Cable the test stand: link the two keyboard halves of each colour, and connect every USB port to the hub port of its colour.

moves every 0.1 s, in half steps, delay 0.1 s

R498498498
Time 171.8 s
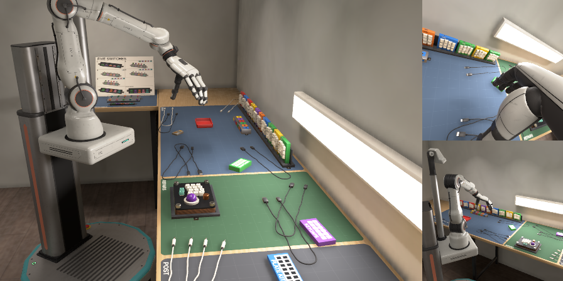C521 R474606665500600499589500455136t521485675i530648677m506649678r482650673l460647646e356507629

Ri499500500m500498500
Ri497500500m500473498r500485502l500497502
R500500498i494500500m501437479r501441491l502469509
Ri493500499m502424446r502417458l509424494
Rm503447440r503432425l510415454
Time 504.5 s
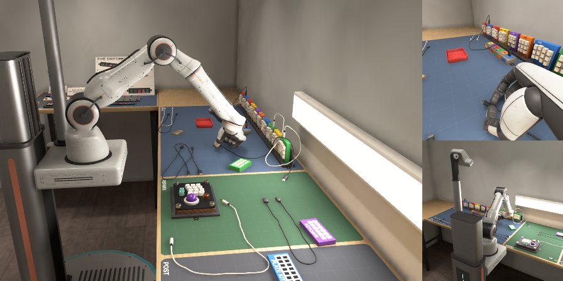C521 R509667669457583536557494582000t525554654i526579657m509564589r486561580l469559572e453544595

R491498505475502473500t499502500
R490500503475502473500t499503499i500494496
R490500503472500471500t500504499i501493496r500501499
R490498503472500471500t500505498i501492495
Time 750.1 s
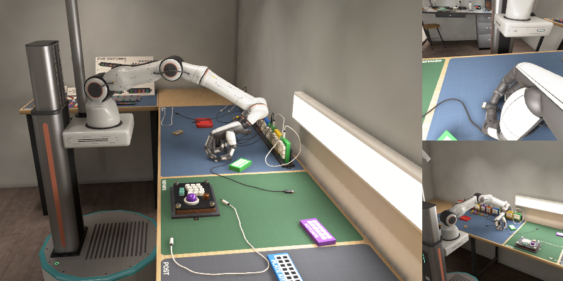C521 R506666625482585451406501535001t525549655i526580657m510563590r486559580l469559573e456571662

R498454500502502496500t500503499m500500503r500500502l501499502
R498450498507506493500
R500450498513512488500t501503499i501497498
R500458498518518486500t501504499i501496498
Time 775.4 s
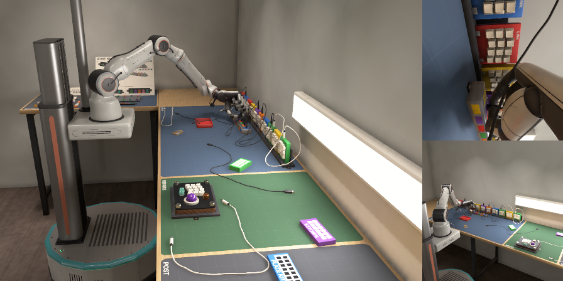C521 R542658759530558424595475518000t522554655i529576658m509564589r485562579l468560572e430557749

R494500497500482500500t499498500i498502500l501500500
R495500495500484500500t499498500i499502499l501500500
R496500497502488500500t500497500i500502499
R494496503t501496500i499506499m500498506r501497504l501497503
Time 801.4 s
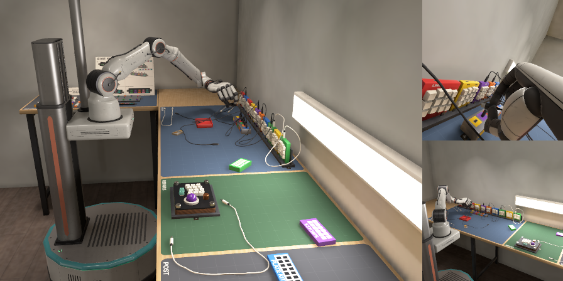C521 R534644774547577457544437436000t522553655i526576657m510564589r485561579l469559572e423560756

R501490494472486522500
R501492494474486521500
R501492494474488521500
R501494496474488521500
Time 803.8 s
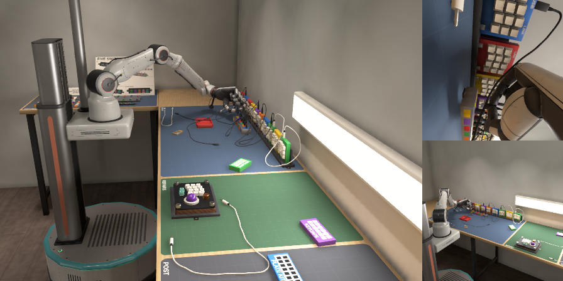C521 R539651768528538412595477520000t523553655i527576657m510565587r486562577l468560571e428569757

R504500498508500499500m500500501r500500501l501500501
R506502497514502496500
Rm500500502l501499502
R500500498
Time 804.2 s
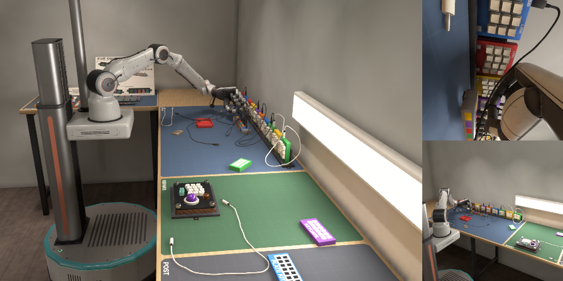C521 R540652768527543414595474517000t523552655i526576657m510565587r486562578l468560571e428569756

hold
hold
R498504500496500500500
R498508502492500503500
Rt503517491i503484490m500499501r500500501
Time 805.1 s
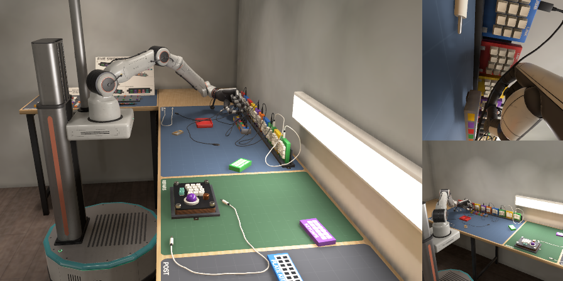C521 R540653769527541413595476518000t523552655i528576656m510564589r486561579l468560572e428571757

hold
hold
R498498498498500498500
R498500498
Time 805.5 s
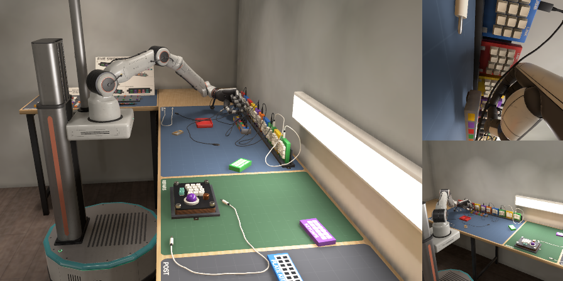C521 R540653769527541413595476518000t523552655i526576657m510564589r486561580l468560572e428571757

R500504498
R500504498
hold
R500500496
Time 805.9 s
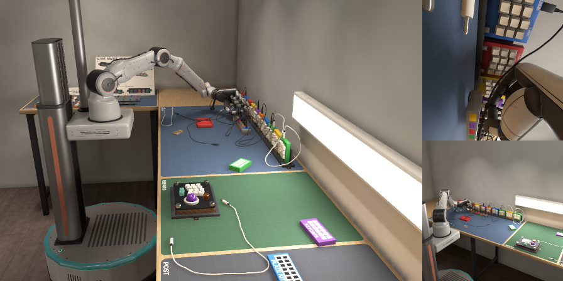C521 R540654769527539412595476518000t523552655i526576657m510564589r486561580l468560572e429573757

Rt504519491i504483490
R500500496500502500500t504522489i504480488
R500500496500504500500t505525486i505478485
R500502498500506500500t506527484i506475483
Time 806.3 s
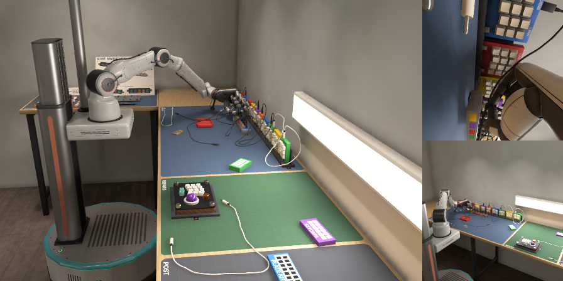C521 R540654769527540412595476518000t522552655i526576657m510564589r486561580l468560572e429573757

R498502498500498500500t506530482i506473480
R498504496500490500500t506531481i506472479
R498504496500494500500
R498504496500502500500
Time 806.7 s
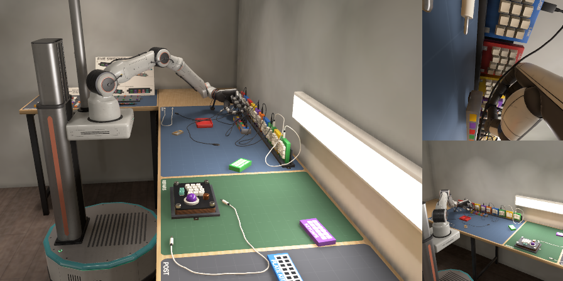C521 R540654769528539413595476519000t522553655i527576657m510564589r486561580l468560572e429572757

R498502498500504500500
hold
hold
R498506496504500503500
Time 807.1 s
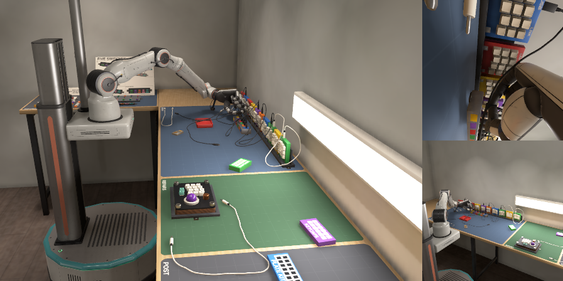C521 R540655769527540412595476518000t521553655i527576657m510564589r486561580l468560572e429573757

R500510496507500507500
hold
R498508498502500504500
hold
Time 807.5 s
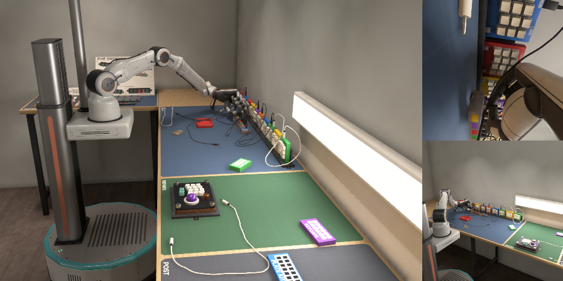C521 R541656768526543413596478518000t520553655i527576657m510564589r486561580l468560572e429572757

hold
hold
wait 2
R495508495506500497500
R495514495509500495500t510530482i506471478
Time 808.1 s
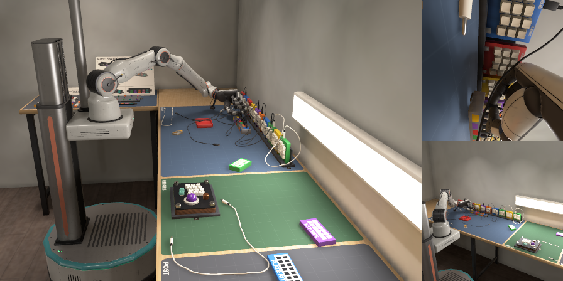C521 R541656769526543414596479518000t520554654i527576657m510564589r486561580l468560572e429572756

R495518495
R497520494
R497524494
R497526494
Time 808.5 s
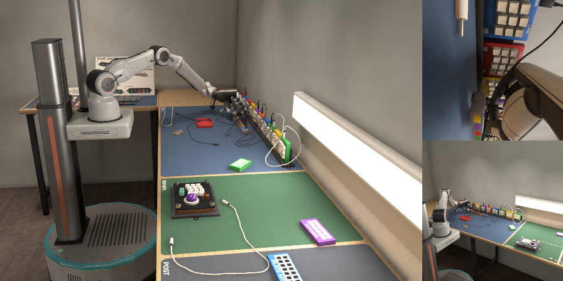C521 R541657768527546415595475517000t519554654i527576657m510564589r486561580l468560572e429571756

R496518497
R496512497
hold
hold
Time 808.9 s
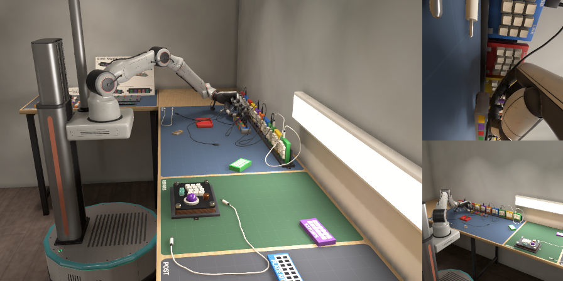C521 R541659768527546415595475517000t519554654i526577657m510564589r486561580l468560572e429572756

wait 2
R496508497
R496504497
R496500497
R496498497
hold
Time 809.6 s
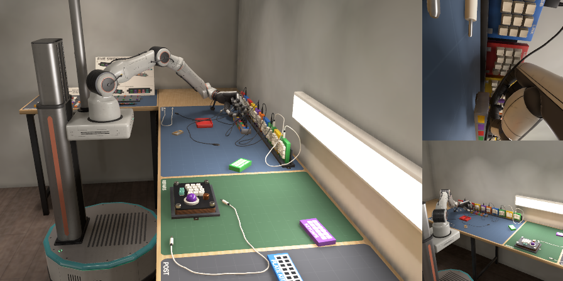C521 R541659768527546416596476517000t520554654i527577657m510564589r486561580l468560572e429572756

R498498496
hold
Rt508530482
hold
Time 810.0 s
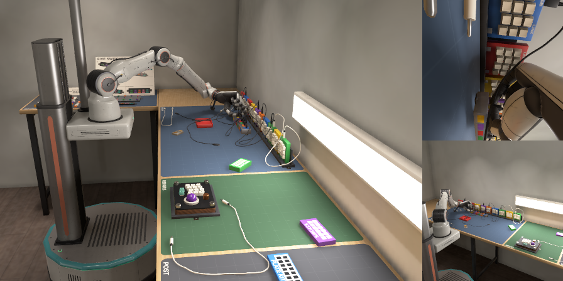C521 R541658768526546415596476517000t520554654i527577657m510564589r486561580l468560572e429572756

hold
hold
hold
R496504497
R496510497
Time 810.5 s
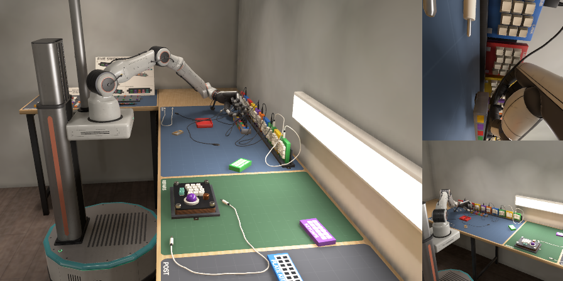C521 R541658768527546415596476517000t520554654i527577657m510564589r486561580l468560572e429572756

R496516497498500500500
R496520497
R496524497
R498528496
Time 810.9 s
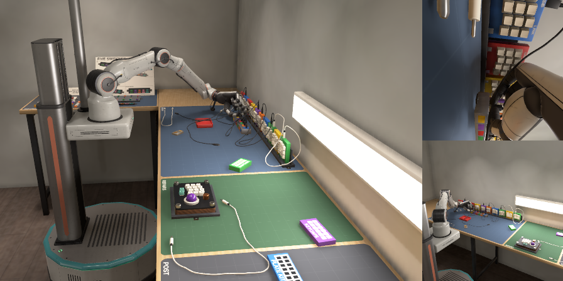C521 R541659768527545415595475517000t518554654i526577657m510564589r486561580l468560572e429573757

R498530496501500506500
R498530496501500510500
R497530494505500505500
R495530493508500497500
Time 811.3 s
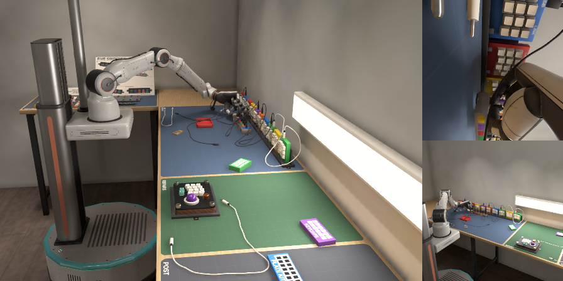C521 R541659768526546415596477517000t518554654i526577657m510564589r486561580l468560572e429573756

R495530495501500494500
R496530497495500495500
R496530497490500501500
R498530498491500507500
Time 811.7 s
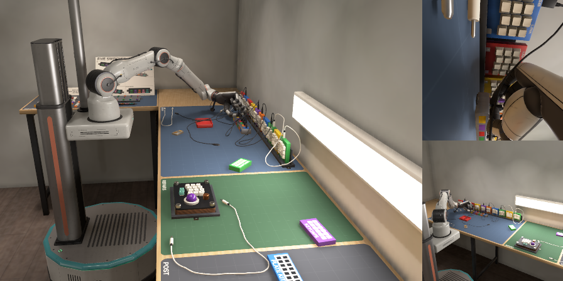C521 R541659768529545416594471517000t518554654i526577657m510564589r486561580l468560572e429573757

R498530496497502508500
R497528494505500505500
hold
R497530494502500504500
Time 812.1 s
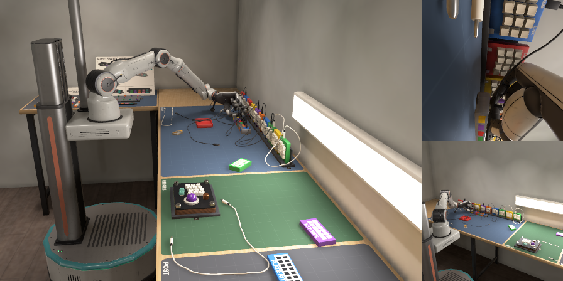C521 R541659768528545415595474517000t518554654i526577657m510564589r486561580l468560572e429574757

hold
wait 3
R495532495
R495534495
R498536496499502508500
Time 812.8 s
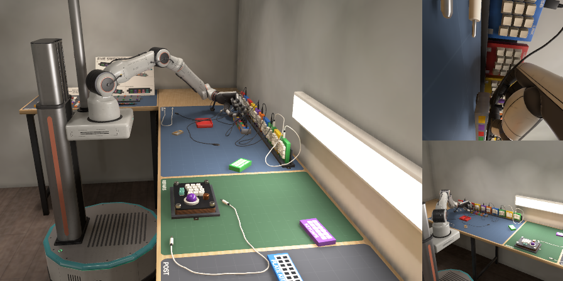C521 R541659768528545415595474517000t518554654i526577657m510564589r486561580l468560572e429573757

R498534496499500512500
R497534494505500505500
R495534493510500497500
R493536495503502492500
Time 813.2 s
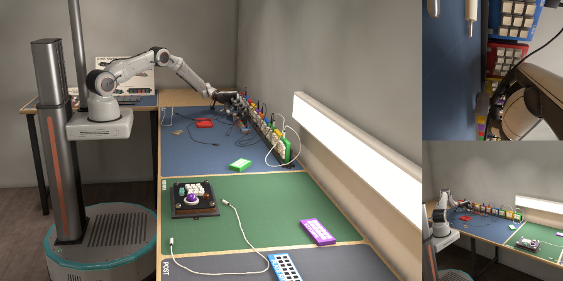C521 R541659768527547416595475517000t518554654i526577657m510564589r486561580l468560572e429573756

R494536497493502491500
R496536497488500499500
R498536496487500510500
R497534494495502511500
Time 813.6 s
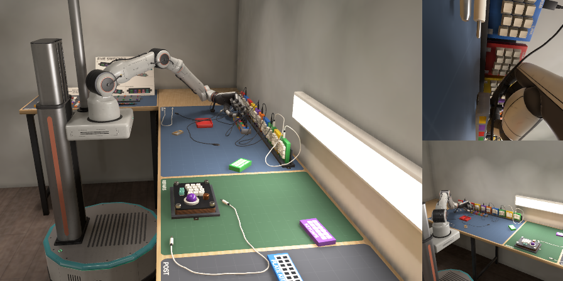C521 R541659769529543415594471518000t518554654i526577657m510564589r486561580l468560572e429575757

R497534494505500507500
hold
hold
hold
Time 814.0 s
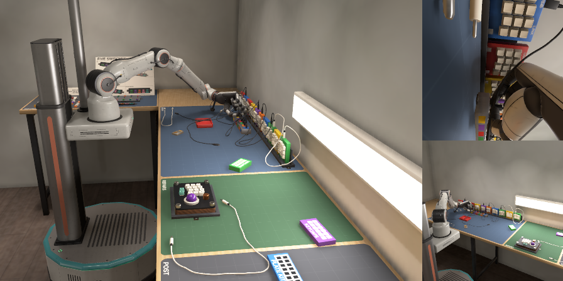C521 R541659769528545415595473517000t518554654i526577657m510564589r486561580l468560572e429574757

hold
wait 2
R495536495500502500500
R495538495502502500500
R497538494501500508500
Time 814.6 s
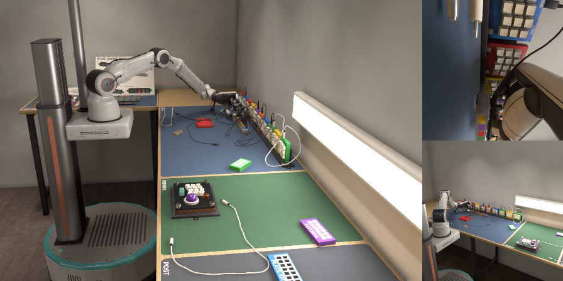C521 R541659769529545415594472517000t518554654i526577657m510564589r486561580l468560572e429574757

R497538494500500516500
R497536492507500507500
R495536491513500494500
R493538493504502487500
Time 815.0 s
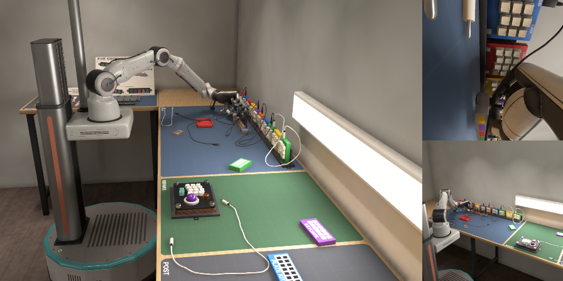C521 R541659768528549417595473516000t518554654i526577657m510564589r486561580l468560572e429572756

R494540497490502487500
R496540498482502498500
R498538498481502512500
R497538494489502509500
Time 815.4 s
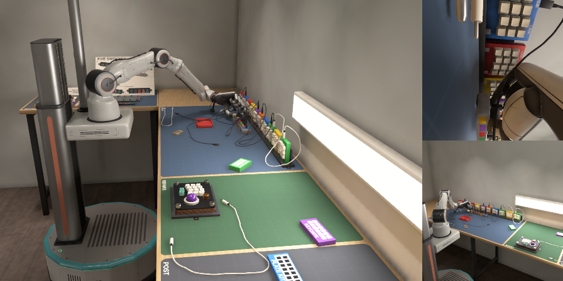C521 R541659769531544415593469518000t518554654i526577658m510564589r486561580l468560572e429574757

R497538492502502504500
hold
R497538492500504502500
hold
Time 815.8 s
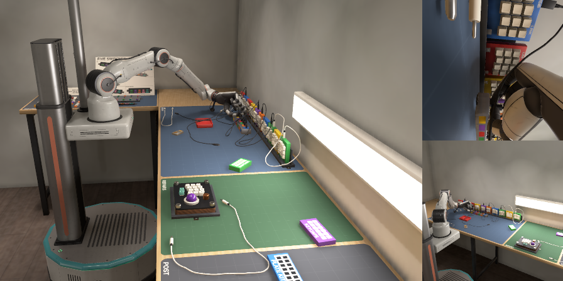C521 R541659769529545416594471517000t518554654i526577658m510564589r486561580l468560572e429573757

hold
R495538495500500502500
R495540493
R497540494499500508500
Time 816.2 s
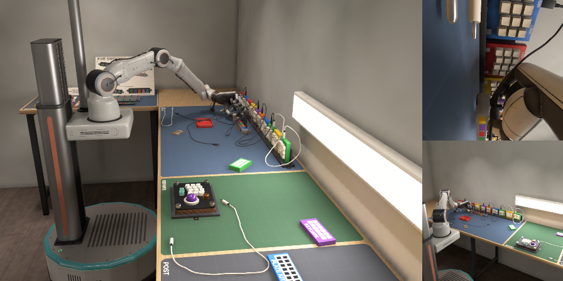C521 R541659769530545416594470517000t518554654i526577658m510564589r486561580l468560572e429574757

R497540494499502512500
R497540492507502507500
R495540491510500499500
R495540493503500492500
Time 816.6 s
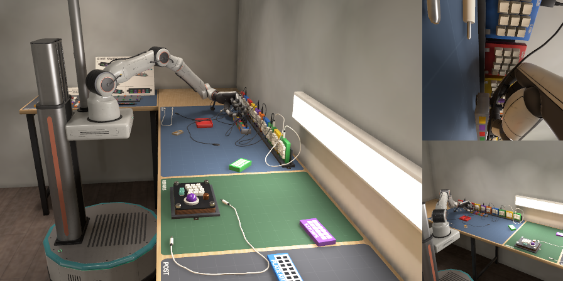C521 R541659769529548417594471516000t518554654i526577657m510564589r486561580l468560572e429573756

R495542495493502491500
R496542497486502502500
R498540496487502510500
R497540494493502509500
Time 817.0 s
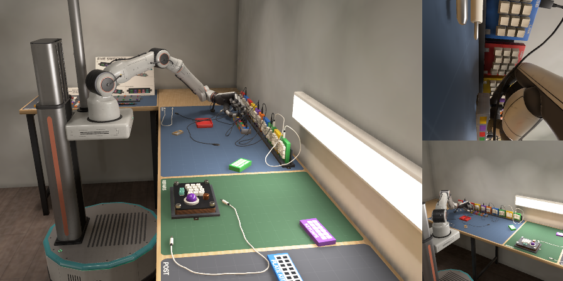C521 R541659769530544416593468517000t517555654i526577658m510564589r486561580l468560572e429574757

R497540492503500506500
hold
hold
hold
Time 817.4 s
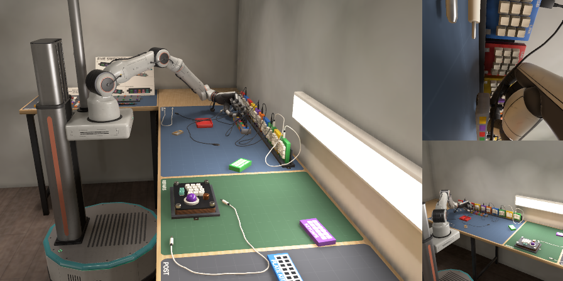C521 R541659769530545416594469517000t517554654i526577658m510564589r486561580l468560572e429574757

R495532493
R497524492
R497516492
R495510493
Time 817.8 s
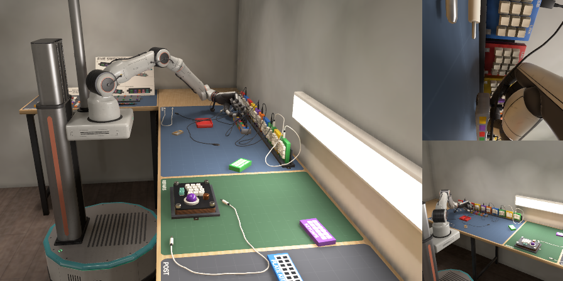C521 R541659769530546416594470517000t518554654i526577658m510564589r486561580l468560572e429573757

R495506493
R497502494
R497502494
hold
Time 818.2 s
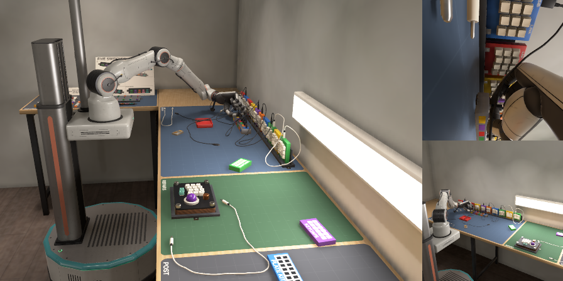C521 R541659769529546416594471517000t518554654i526577658m510564589r486561580l468560572e429572757

hold
hold
hold
R498500496
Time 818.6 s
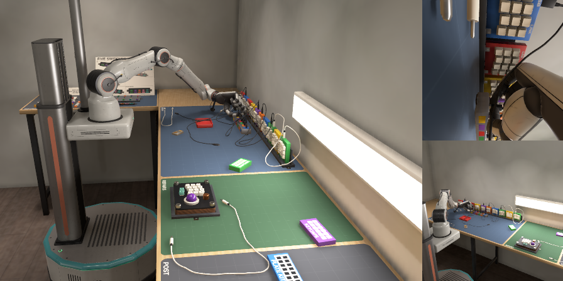C521 R540659768529546416594471517000t518554654i526577658m510564589r486561580l468560572e429572757

R498498498t508523487i505477484
Rt503508496i502491495
Rt500499500i500501500
hold
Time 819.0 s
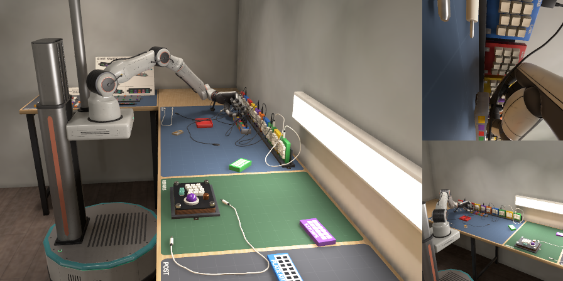C521 R540659768529546416594471517000t519554654i527577658m510564589r486561580l468560572e429572757

Rt500498500i500502500
Rt500497500i500502500
Rt501495500i499505499m500499503r500499502l500499502
Rt503497500i498505499m500499508r500500505
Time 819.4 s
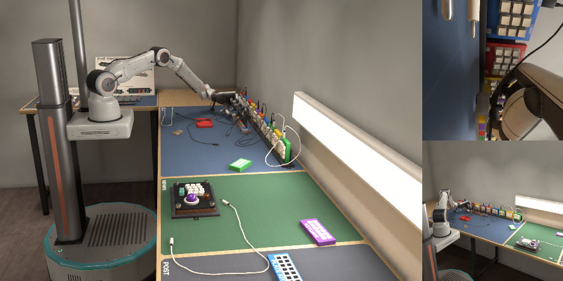C521 R540659768529546416594471517000t518551654i527580658m510564589r486561580l468560572e429572757

Rt505499500i499503499m500498510r500499506l501497507
Rt506500501m499499510r500499504l502496506
R498498500502500502500t506500501m499498505r500496506l501498507
R498494500507498505500t506500501m500500503r500497505l501500505
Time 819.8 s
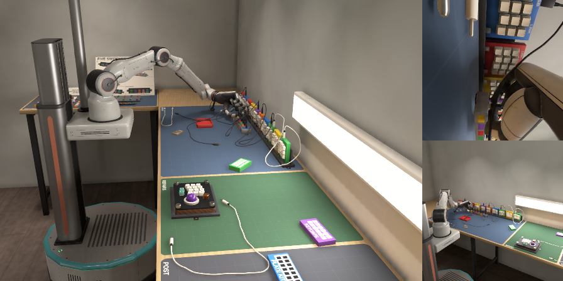C521 R540658768529546416594471517002t521549654i525584657m509561601r486560586l469555579e429572757

R498488500511496507500t506500501i500499500m500501503r500498505
R500484500513496508500t505500500m500501503r500500503l501500502
R498482500513496510500t503500500m500501503r500500503
R498486500t499501500l500500501
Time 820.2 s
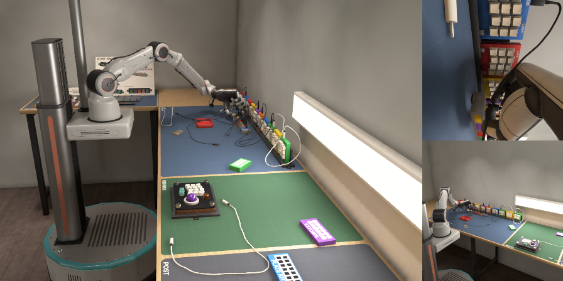C521 R540657769528553420595476518001t527549655i526583657m509561604r486557592l470556584e428566755

Rt497501500
Ri500501500
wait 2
Rt500505500i501495500
hold
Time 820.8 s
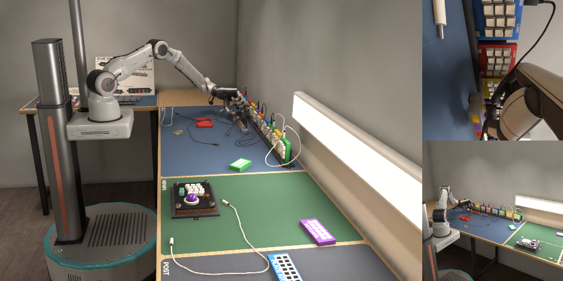C521 R540656769528556422596477518001t525550655i526583657m509562605r486557594l470556585e427562753

Rt500505500i501495500
Rt500500499i500499499
Rt501511494i501489494m500500498r500500498l501500498
Rt503522487i504479486m500499495r500500496l501500496
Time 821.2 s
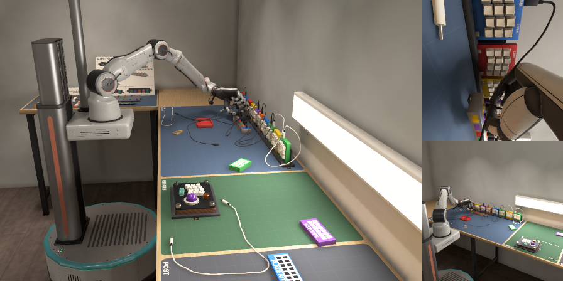C521 R540656769528556422596477518000t524554655i526579657m509562605r486557594l470556585e427562753

Rt505529481i506473481r500500496
Rm500500495r500500496l501501496
Rt505530481i506473481m500500495r500500496l501501496
Rr500500496
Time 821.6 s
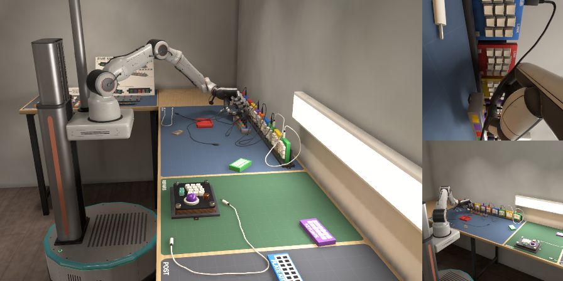C521 R540656769528556422596477518000t525554655i526578656m509561600r486557589l470556580e427562753

Rm500500496r500501496l500501497
Rm500500496r499501496l500501497
hold
R500498498502500502500m500501496r499501497l500501497
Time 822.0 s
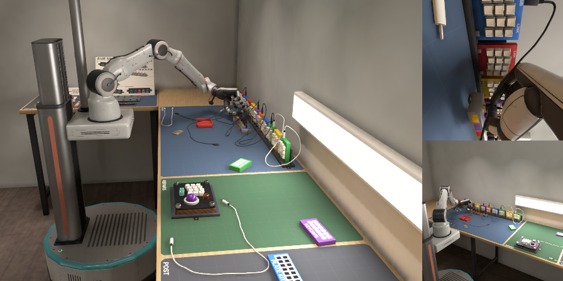C521 R540656769528556422596477518000t524554655i526578656m509561594r486557584l470558576e427562753

R502500498503502508500
R502502498503502510500
R500506498m500502498r500502499l500501499
R500510496
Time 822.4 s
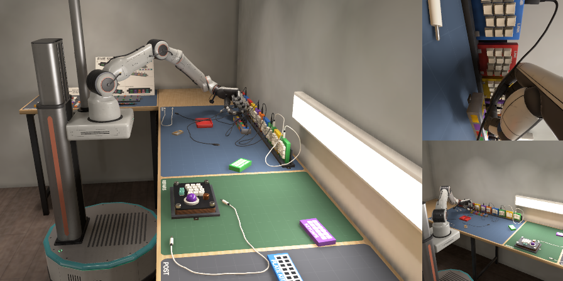C521 R540656769525558422597481517000t524554655i526578656m510562590r486558581l469559573e428562753

R500512496
R500512496i506472480r500502499
R498514496
hold
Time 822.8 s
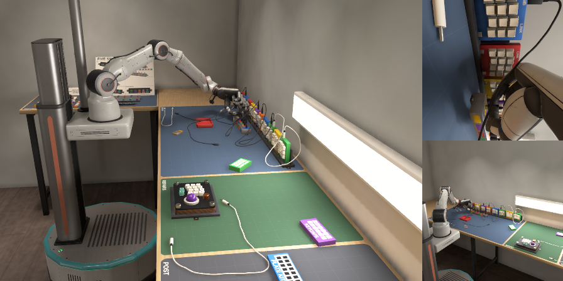C521 R540657770525558422597482517000t521555654i526578657m509564589r486560580l469560573e428563753

hold
hold
R498504496
R498498496
R498496496
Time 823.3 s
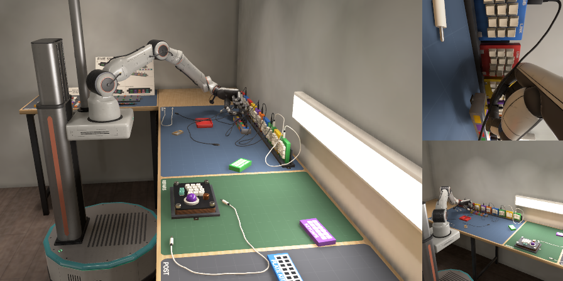C521 R540657770524558423597482517000t521555654i526578657m509564589r486561580l469560572e428563753

Rt507523487i504478486
Rt502508496i501492496
Rt500499500i500501500
Rt500498500
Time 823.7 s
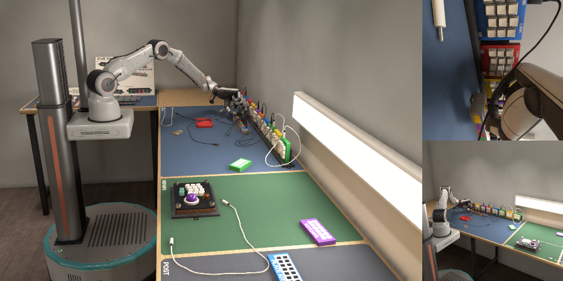C521 R540657769524558422597482517000t521555654i526578657m509564589r486561580l469560572e428563753

Rt500498500i500502500
R500498498t500498500i500503500
Rt500497500i499504500
hold
